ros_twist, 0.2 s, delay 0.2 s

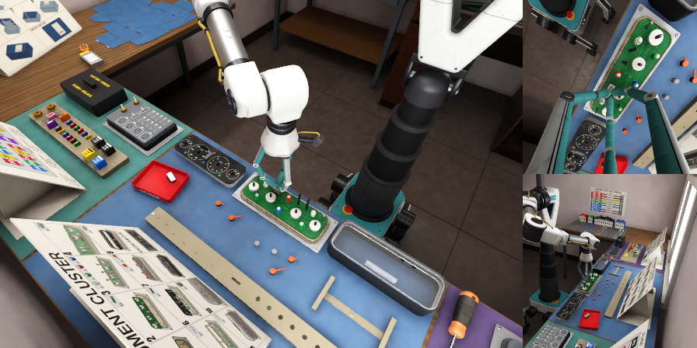R 427 -189 64, 0 -1 -100, 100 0 0, 5, tips 0 -8 200, 8 4 199, -8 5 199. Base. Camera 811 62 684, -49 -38 -79, -62 78 0

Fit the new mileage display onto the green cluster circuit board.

twist: {linear: {x: 0.002, y: -0.002, z: -0.017}, angular: {x: 0.00, y: 0.00, z: 0.00}}
gripper: {position: 0.000}
thumb: {thumb_x: 0.000, thumb_y: 0.000, thumb_z: 0.000}
index: {index_x: -0.009, index_y: -0.008, index_z: 0.002}
middle: {middle_x: 0.006, middle_y: -0.003, middle_z: 0.000}
cmd_vel: {linear: {x: 0.000, y: 0.000}, angular: {z: 0.00}}
